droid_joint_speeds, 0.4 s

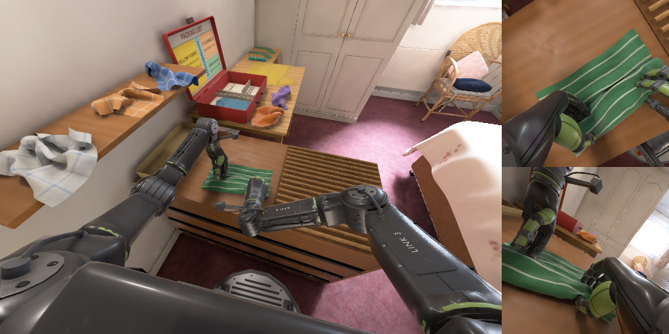R joints 64 0 -116 90 -4 -87 125, 472 92 714, 48 14 -86, 88 -9 48, 29, tips 16 27 123, 21 70 125, 4 73 125, -12 69 122, -27 71 109. L joints 46 20 -26 60 42 -105 14, 493 233 729, -72 -12 -68, -69 8 72, 32, tips 14 -23 124, 21 -70 125, 4 -70 125, -12 -71 122, -27 -73 109. Torso joints 349. Base. Head 12 50. Camera 98 18 1313, 63 13 -77, 21 -98 0

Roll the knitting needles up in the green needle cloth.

[-0.01, 0.00, -0.01, 0.00, -0.01, -0.01, 0.00, 0.80, 0.000, 0.010, 0.001, 0.000, -0.008, 0.000, 0.000, -0.008, 0.000, 0.000, -0.008, 0.000, 0.000, -0.007, 0.000, 0.00, 0.00, 0.00, 0.00, 0.00, 0.00, 0.00, 0.66, 0.000, 0.000, 0.000, 0.000, 0.000, 0.000, 0.000, 0.000, 0.000, 0.000, 0.000, 0.000, 0.000, 0.000, 0.000, 0.000, 0.000, 0.000, 0.000, 0.00, 0.00]
